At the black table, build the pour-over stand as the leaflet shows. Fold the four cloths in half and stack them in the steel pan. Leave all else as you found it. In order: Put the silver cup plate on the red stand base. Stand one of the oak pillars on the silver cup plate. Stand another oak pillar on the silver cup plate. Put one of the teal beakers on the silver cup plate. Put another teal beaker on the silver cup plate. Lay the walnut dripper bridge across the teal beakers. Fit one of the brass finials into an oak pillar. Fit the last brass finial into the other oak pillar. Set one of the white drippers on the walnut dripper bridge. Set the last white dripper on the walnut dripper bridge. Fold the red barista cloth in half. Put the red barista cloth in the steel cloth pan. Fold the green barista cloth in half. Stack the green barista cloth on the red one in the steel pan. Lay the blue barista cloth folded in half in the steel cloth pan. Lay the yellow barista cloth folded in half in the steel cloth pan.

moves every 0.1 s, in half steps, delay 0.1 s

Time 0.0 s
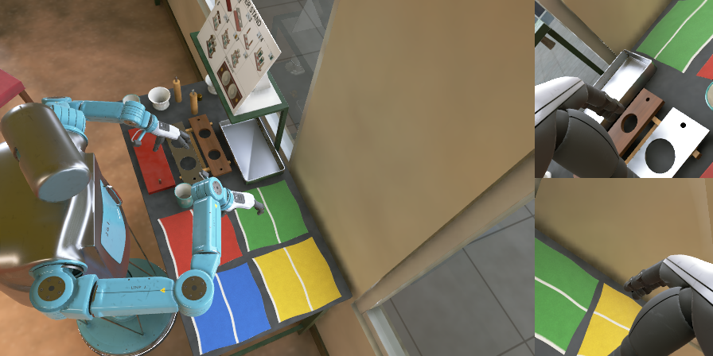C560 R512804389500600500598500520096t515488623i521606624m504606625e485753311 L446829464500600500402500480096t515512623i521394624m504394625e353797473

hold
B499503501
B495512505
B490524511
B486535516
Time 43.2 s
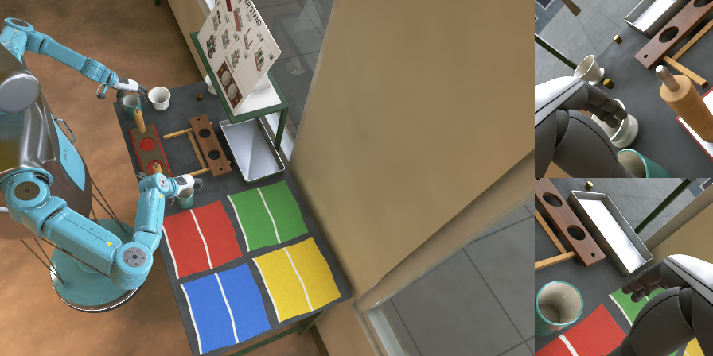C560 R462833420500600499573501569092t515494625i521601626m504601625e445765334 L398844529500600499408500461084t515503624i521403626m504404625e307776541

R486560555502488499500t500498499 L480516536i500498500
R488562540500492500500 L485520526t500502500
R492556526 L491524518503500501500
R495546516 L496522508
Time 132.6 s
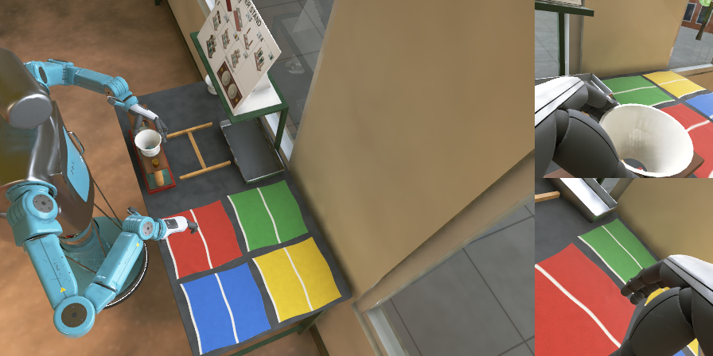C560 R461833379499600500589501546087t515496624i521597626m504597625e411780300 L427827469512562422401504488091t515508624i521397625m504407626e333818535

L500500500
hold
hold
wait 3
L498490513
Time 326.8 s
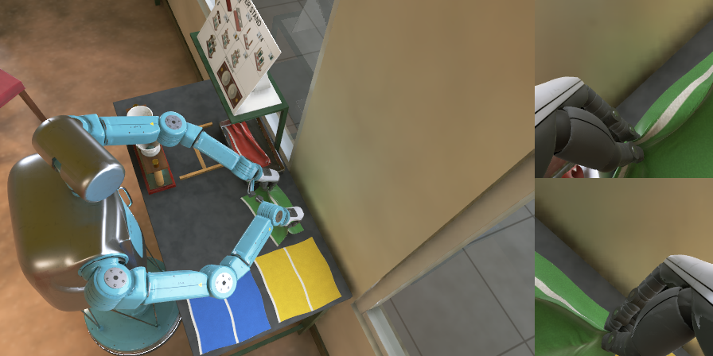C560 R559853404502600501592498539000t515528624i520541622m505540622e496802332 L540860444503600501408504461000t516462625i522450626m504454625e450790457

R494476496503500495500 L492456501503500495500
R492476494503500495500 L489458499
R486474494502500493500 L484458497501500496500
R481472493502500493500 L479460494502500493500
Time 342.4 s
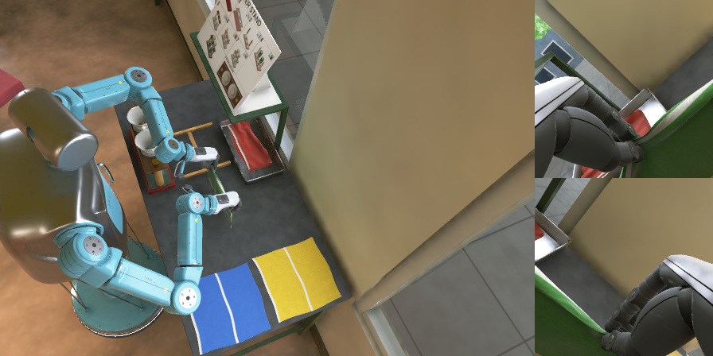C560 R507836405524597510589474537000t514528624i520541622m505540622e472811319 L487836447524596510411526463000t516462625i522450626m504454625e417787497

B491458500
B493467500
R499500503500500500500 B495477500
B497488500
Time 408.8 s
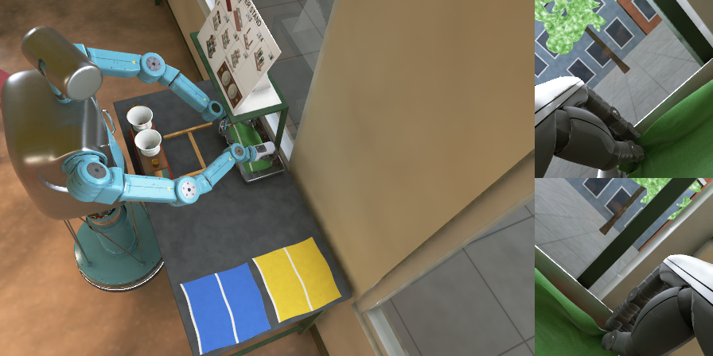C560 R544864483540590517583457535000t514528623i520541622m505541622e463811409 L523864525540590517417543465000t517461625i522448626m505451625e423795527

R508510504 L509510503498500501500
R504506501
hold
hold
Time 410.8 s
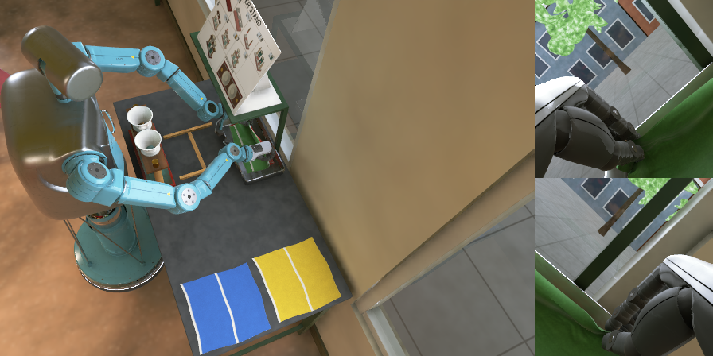C560 R539859480541590517583456535000t514528623i520541622m505541622e464812401 L518860522540590517417544465000t517461625i522448626m505451625e422790534

R475478489501500497500 L474478490499500498500
R475478489 L475478489
R474478490 L475478489
R475478489 L475478489502500499500
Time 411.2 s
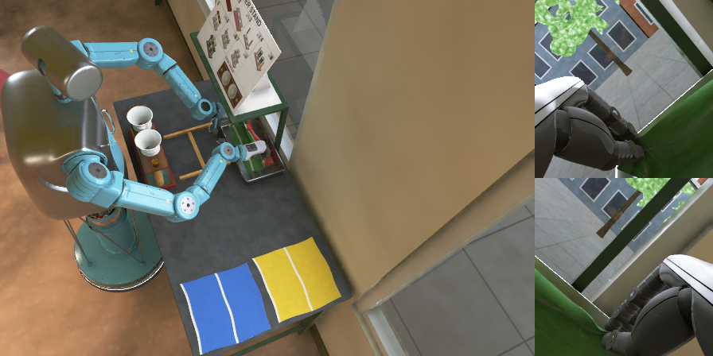C560 R534855478542589518582455535000t514528623i520541622m505541622e463814394 L513855520541589517418545465000t517461625i522448626m505451625e420787539

R475478489 L475478489
R475478487499500498500 L474478490501500497500e495480516
R473478488501500497500 L474478490
R474478490 L474480490
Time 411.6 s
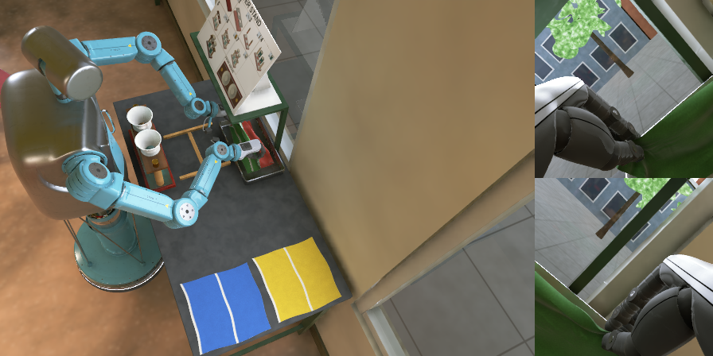C560 R529851476542589518582454535000t514528623i520541622m505541622e463814390 L508851518543589518418546465000t517461625i522448626m505451625e419784542

R474480490501500497500 L473482488500500500500
R474482490 L475482487501500497500
R475484489 L475484489
R480486490501500497500 L479488492501500497500
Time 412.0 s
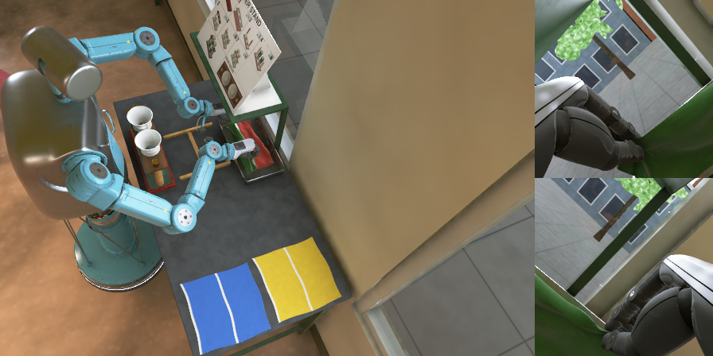C560 R523846473544588519581453534000t514528623i520541622m505541622e462815385 L502847516544588519419547466000t517461625i522448626m505451625e417782545

R483492493e500498487 L485490492
R488496495 L490494495
L493498498
R497500499
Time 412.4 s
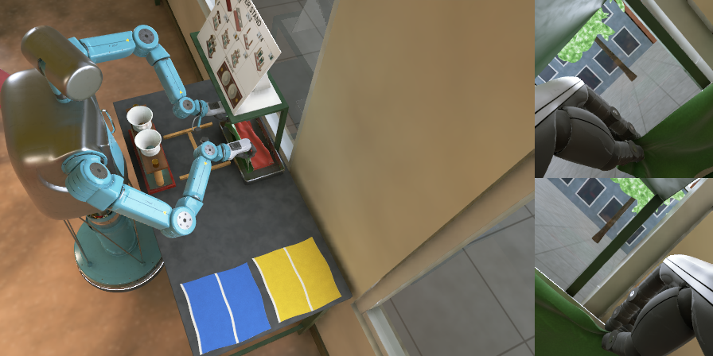C560 R520845472545587519580451534000t514528623i520541622m505541622e462815382 L499845515545588519419548466000t517461625i522448626m505451625e416781547

hold
R500500500
hold
hold
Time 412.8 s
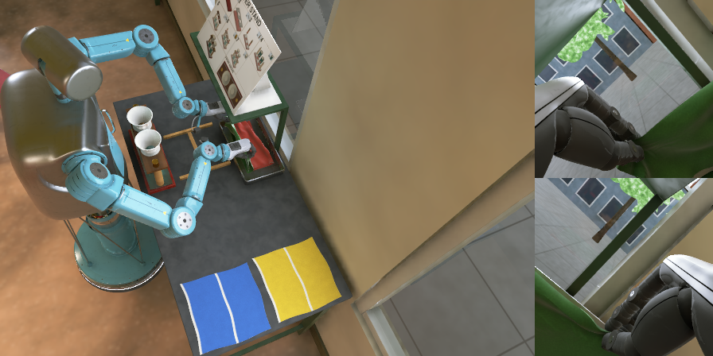C560 R520845472544588519581452534000t514528623i520541622m505541622e462815382 L499845515544588519419548466000t517461625i522448626m505451625e416781547

hold
hold
hold
hold
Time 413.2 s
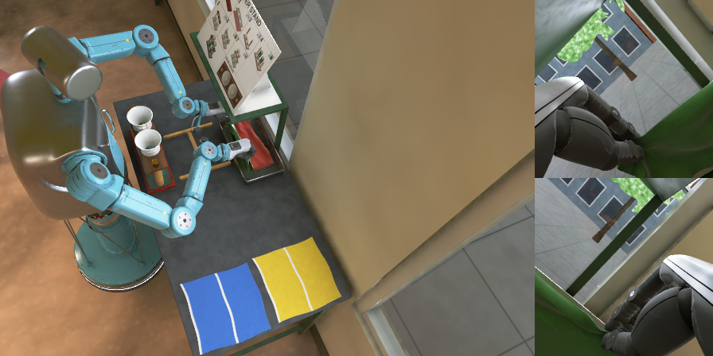C560 R520845472544588519581452534000t514528623i520541622m505541622e462815382 L499845515544588519419548466000t517461625i522448626m505451625e416781547

hold
hold
R500494500499500498500 L500494500
R498488501 L500488500501500497500
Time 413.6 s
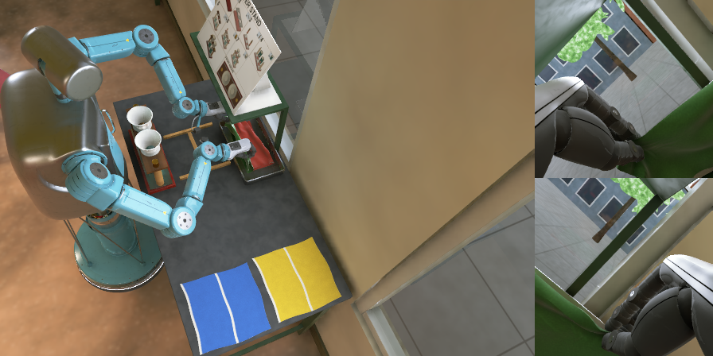C560 R520845472545587519581452534000t514528623i520541622m505541622e462815382 L499845515544588519419548466000t517461625i522448626m505451625e416781547

R497484499501500497500 L500484500e503488501
R497486499 L497486499501500497500
R500492500
hold
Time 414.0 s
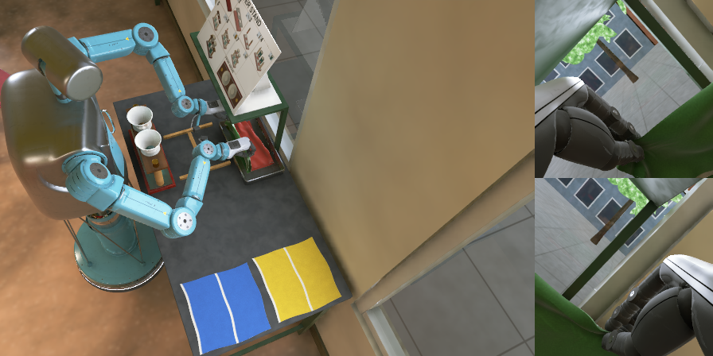C560 R520842472546587520580450534000t514528623i520541622m505541622e462814382 L499842514546587519420550466000t517461625i522448626m505451625e416779548

L501500502
R500500500
hold
hold
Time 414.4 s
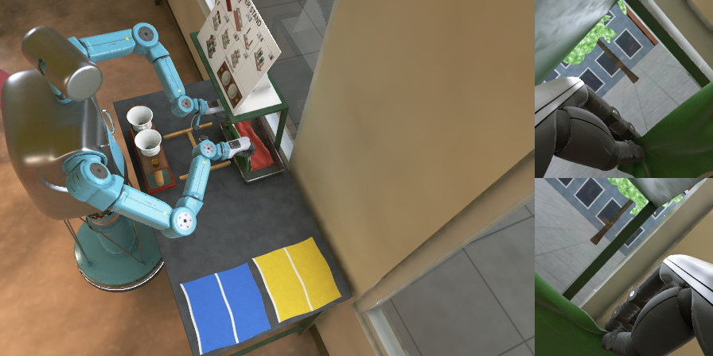C560 R520842472546587519580450534000t514528623i520541622m505541622e462814382 L499842515546587519420550466000t517461625i522448626m505451625e416779548

hold
hold
R495502497 L497502497
R492506496 L492504496
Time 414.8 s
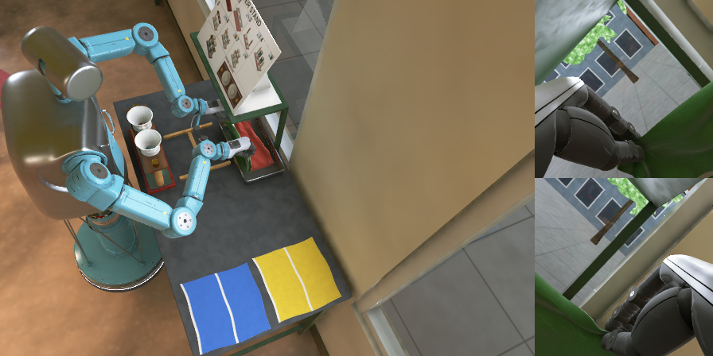C560 R520842472546587519580450534000t514528623i520541622m505541622e462814382 L499842515546587520420550466000t517461625i522448626m505451625e416779548

R490510495499500503500 L487508494499500503500
R488512495 L488512495
R492518496499500503500 L493518498499500503500
R500522500499500503500 L500522500499500503500
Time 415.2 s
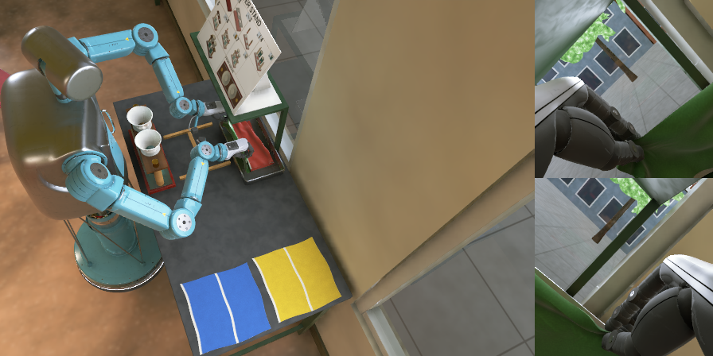C560 R517844471545587519580451534000t514528623i520541622m505541622e461815381 L497844513545587519420549466000t517461625i522448626m505451625e416780548

R509520503499500503500 L508520504499500503500
R515516508 L514516506499500503500
R520512508 L520512508
R520510508 L520512508e507500489
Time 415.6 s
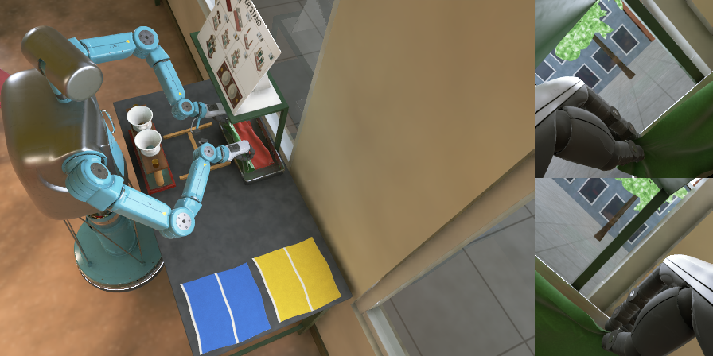C560 R520848472543588518581453535000t514528623i520541622m505541622e461816383 L499849515543588518419547466000t517461625i522448626m505451625e416783546

R520512508 L520512508
R520512508 L520512508
R518514509501500502500 L520514508
R520514508 L520514508
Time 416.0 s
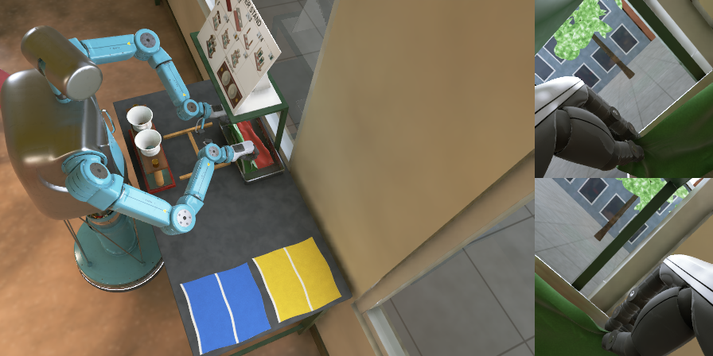C560 R524850474543588518581453535000t514528623i520541622m505541622e461816385 L503851516543588518419547466000t517461625i522448626m505451625e417783545

R519514507 L517514507499500503500
R519512507498500501500 L517512507
R519514507 L520512508
R518514509e507494517 L520514508
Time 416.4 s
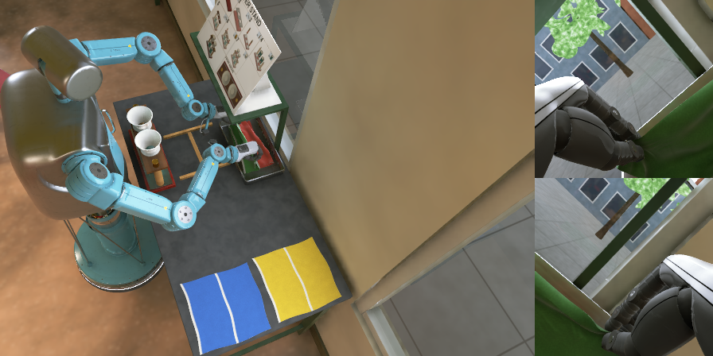C560 R528853475542589518582454535000t514528623i520541622m505541622e462816389 L506854518542589518418546465000t517461625i522448626m505451625e418785543

R518514509501500502500 L517516507
R517514507 L517516507
R517516507 L517514507500500500500
R515518508 L515516508499500503500
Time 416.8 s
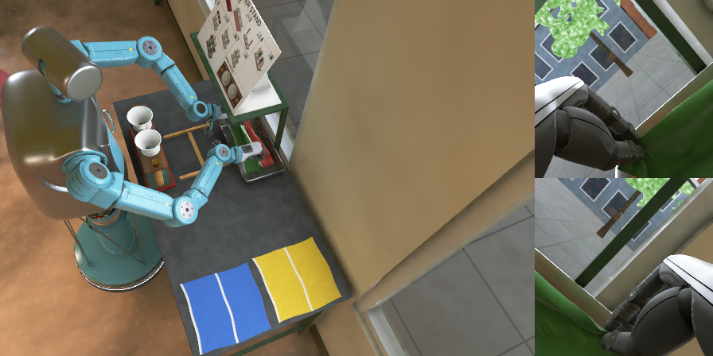C560 R531856477542589518582455535000t514528623i520541622m505541622e463815392 L510857519542589518418546465000t517461625i522448626m505451625e419788540

R515518508498500501500 L515518508
R517516507 L517516507e508506480
R517516507501500502500 L517516507
R516518505 L517516507
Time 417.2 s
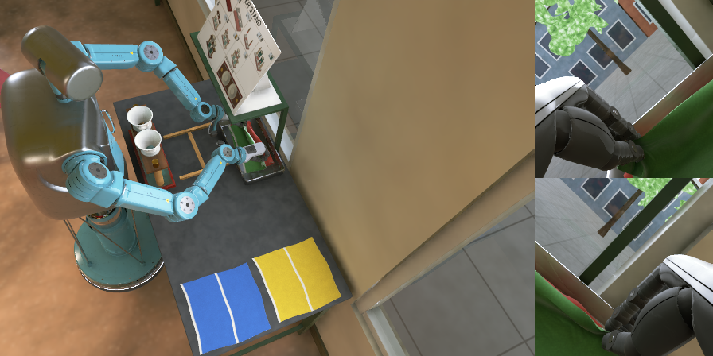C560 R535860478541590517582455535000t514528623i520541622m505541622e462815396 L514860521541590517418545465000t517461625i522448626m505451625e420790537

R514518506499500503500 L514518506499500503500
R515516508 L514516506
R513514506 L513516506
R510514505 L510514505501500502500
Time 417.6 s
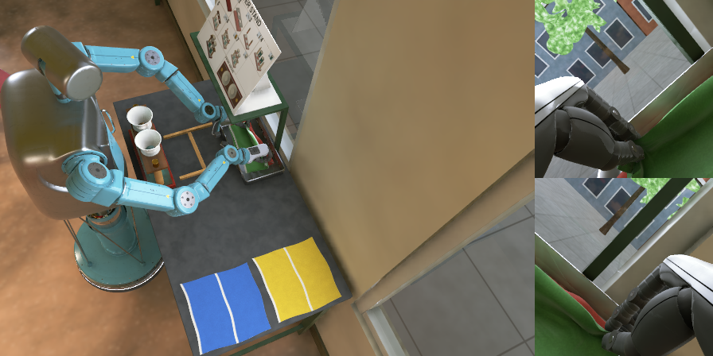C560 R538864480540590517583457535000t514528623i520541622m505541622e462814401 L517864522540590517417543465000t517461625i522448626m505451625e421792533

R509510503501500502500 L509510503
R507508502 L507506502
L503504501
hold
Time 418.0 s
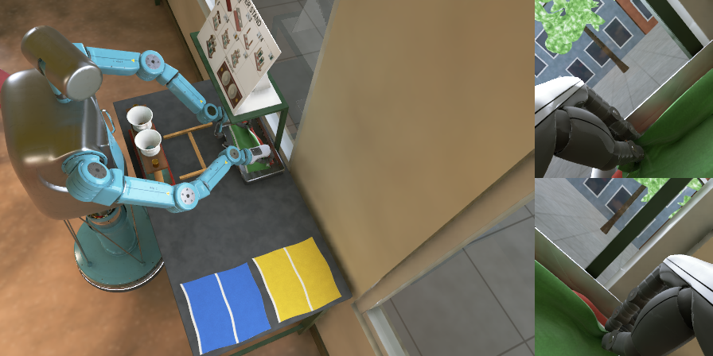C560 R540866480539591517583458535000t514528623i520541622m505541622e462813404 L518866523539590517417543465000t517461625i522448626m505451625e422794530

hold
R501504502 L503504501
R503508503t503524492i498489493 L504508501498500501500t502468485i496522490
R503506501t503519495i499496498m500503501 L504508501t501477490i497514494m499503497
R502504499t501509499i501512503m500515503 L505504503t499495496i498499498m499492499
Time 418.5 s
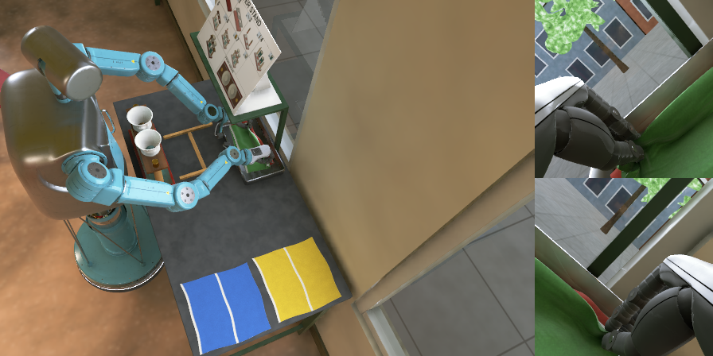C560 R540867481539591517583457535000t514528623i520541622m505541622e462813405 L519867523539591516417542465000t517461625i522448626m505451625e422795529

R499502498t501501501i501521504m500521504 Lt499508499i499487500m499486500
Rt501498501i502520503m500519502 L504500501t499511499i501485500m500485501
Ri501515500 L505500503t499512500i501489499m500489501
R498500501i500505500 L505500503t500506500i500498499m500496500
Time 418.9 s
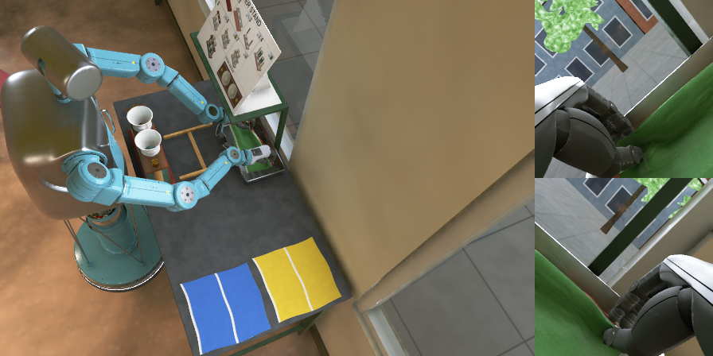C560 R540867480539590517583457535013t515531624i521559626m504560625e462814405 L520867523539591516417542465012t515465624i521438626m504439625e422796528

Rm500501500 L505500503t500502501
hold
R502500499 L505500503
R504498501 L507498502
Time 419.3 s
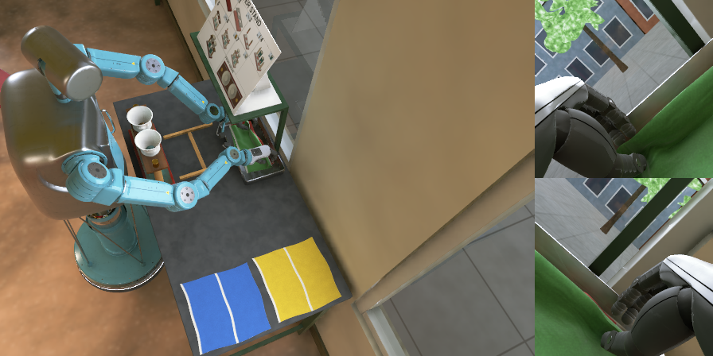C560 R540867480539590517583457535020t515529624i521565626m504564625e462814405 L521867524539591516417542465021t515471624i521435625m504435625e422796527

R505496503 L507496502m500501501
R505494503 L508494504t500499500
R505492503 L508494504
R507490502 L507492502
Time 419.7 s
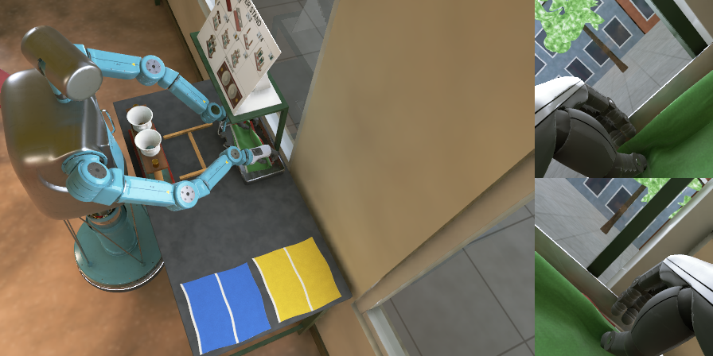C560 R541866481539591517583457535020t515529624i521564626m504564625e462813406 L522867524539591516417542465021t515471625i521436625m504435626e423796525

R507488502 L507488502
R505488503 L505486503
hold
L501498502
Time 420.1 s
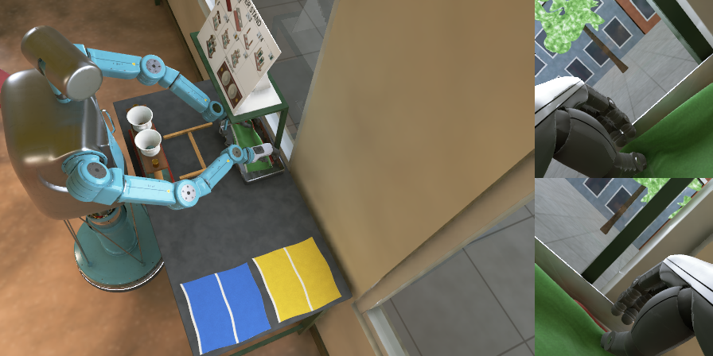C560 R542864481539590517583457535020t515529624i521564626m504564625e463812406 L523865525539591516416542465020t515470625i521436625m504436626e423795525

R500500500 Lt500501500
hold
hold
R498490501499500498500 L497490499501500497500
R493478498501500496500 L491478499503500497500
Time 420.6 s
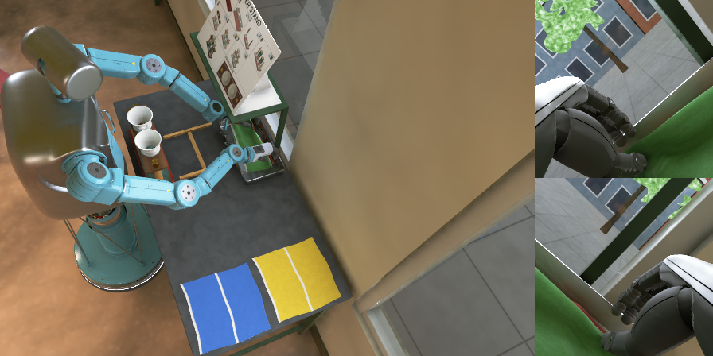C560 R542864481539590517583457535020t515529624i521564626m504564625e463812406 L524864525539591516417542465020t515471625i521436625m504436626e423795526

R484470495502500493500 L482468497503500495500e496470539
R472468492504500492500 L472466492504500492500
R464468486504500492500e501510451 L462468487504500492500
R456470481504500492500 L454470481504500492500
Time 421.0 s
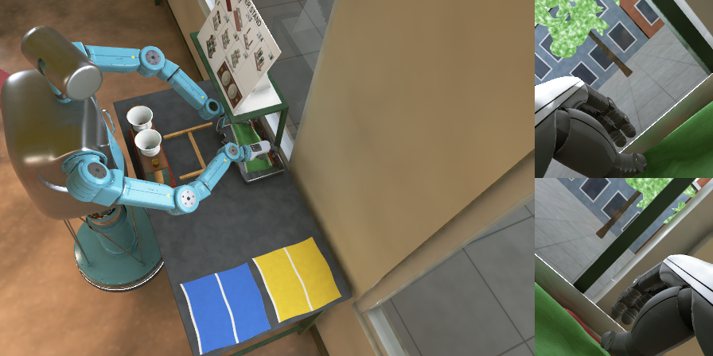C560 R539858481543589518581453535020t515529624i521564626m504564625e463813400 L520858524543589518418546466021t515471625i521436625m504436626e422790533

R453474477 L451472480502500493500
R451476478501500497500 L451476478e485480532
R451476480501500497500 L451476480499500498500e486478530
R451476480 L451476480e489482525
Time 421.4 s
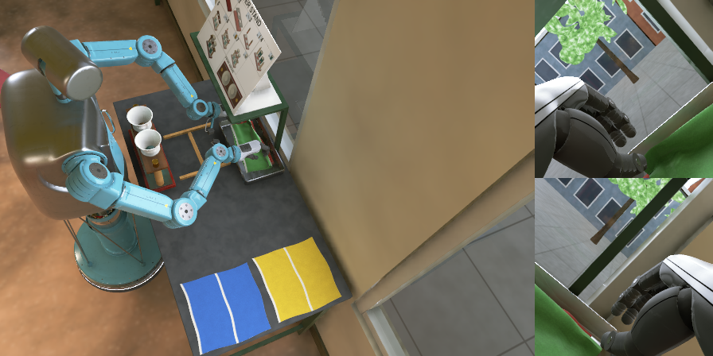C560 R529852476546586520580450534020t515529624i521564626m504564625e462816390 L510852520547586520421551466021t515471625i521436625m504436626e419786541

R451478480 L451478478e488486523
R451478480499500503500 L453478477501500502500e490484520
R451480478497500503500 L451480480499500504500e491484518
R451482478497500505500 L451482480498500507500e491484518
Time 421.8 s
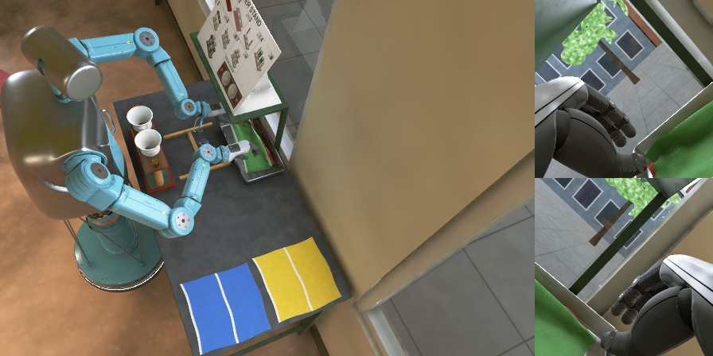C560 R518847472546586520580450534020t515529624i521564626m504564625e460817381 L499847515547586519421551466021t515471625i521436625m504436626e416782547

R449482479496500508500 L451482480496500508500e490484516
R451482478497500509500 L451482478497500509500e492484513
R453478479495500510500 L451476480495500512500e494480513
R456476481494500513500 L453476479495500512500e494478513
